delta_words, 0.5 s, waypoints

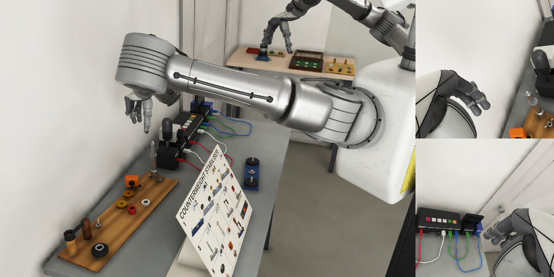R 266 379 1427, 0 100 0, -59 0 80, 104, tips 9 -10 133, 25 112 135, 7 113 135, -11 113 131. L -198 570 1143, 0 100 0, 56 0 -83, 65, tips 12 -10 134, 26 -91 136, 7 -91 136, -11 -44 71. Base. Camera 1703, 1 48 88, 100 -3 0

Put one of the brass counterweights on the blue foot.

R right 0 tipaway 0 L left 63 down 167 away 7 ccw 33 open 1t500500500i500501500m500501500r500500500 B500500500
